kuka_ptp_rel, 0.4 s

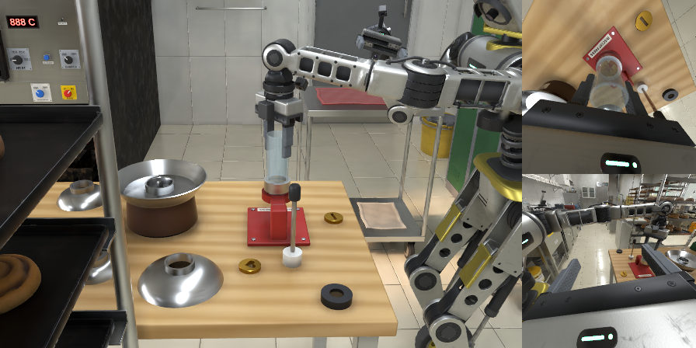R joints 28 29 7 132 -70 78 -35, 329 -101 349, 9 99 -7, 96 -7 26, 110. L joints 96 19 -85 38 -92 98 -122, 612 226 192, 0 0 -100, -62 78 0, 51. Torso joints 416. Camera 624 1298 607, 2 -91 -41, -100 -3 0

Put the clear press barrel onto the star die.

L: PTP_REL {A1 0.00, A2 -0.01, A3 -0.14, A4 -0.02, A5 0.12, A6 -0.15, A7 -26.66}
L: GRIP(38.7)
